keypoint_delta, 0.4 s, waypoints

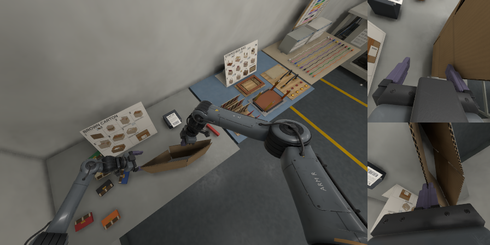R -1 742 241, -31 93 -19, 17 -14 -97, 2. L -254 856 172, 64 72 27, 50 -12 -86, 94. Base. Head 0 63. Camera 1033, 0 89 45, 100 0 0

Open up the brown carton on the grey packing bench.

R495500474492499527477500536 L511501467504499554449499523 B500500500
